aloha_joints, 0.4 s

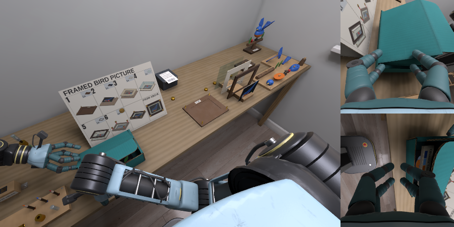R joints 10 -6 -50 116 -5 -114 50, 345 42 134, 25 9 -96, 97 -5 25, 12, tips 19 -14 132, 19 14 131, -19 14 131, -19 -14 131. L joints 61 22 -66 34 120 -89 9, 531 113 114, -28 -79 -55, -92 7 38, 60, tips 18 38 131, 19 -38 131, -19 -36 131, -19 38 131. Torso joints 761. Base. Head -34 49. Camera 114 -43 659, 54 -37 -75, -56 -83 0
[1.056, 0.376, -1.149, 0.595, 2.093, -1.556, 0.154, 0.54, 0.018, 0.038, 0.131, 0.019, -0.038, 0.131, -0.019, -0.036, 0.131, -0.019, 0.038, 0.131, 0.166, -0.113, -0.876, 2.024, -0.089, -1.987, 0.876, 0.11, 0.019, -0.014, 0.132, 0.019, 0.014, 0.131, -0.019, 0.014, 0.131, -0.019, -0.014, 0.131, 0.761, 0.000, 0.000, 0.000, -0.600, 0.851]

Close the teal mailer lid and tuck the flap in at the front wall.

[1.059, 0.347, -1.155, 0.538, 2.089, -1.571, 0.139, 0.55, 0.018, 0.040, 0.132, 0.019, -0.038, 0.131, -0.019, -0.062, 0.128, -0.019, 0.038, 0.131, 0.227, -0.106, -0.712, 2.081, 0.243, -2.016, 1.008, 0.11, 0.019, -0.014, 0.132, 0.019, 0.014, 0.131, -0.019, 0.014, 0.131, -0.019, -0.014, 0.131, 0.760, 0.000, 0.000, 0.000, -0.599, 0.851]
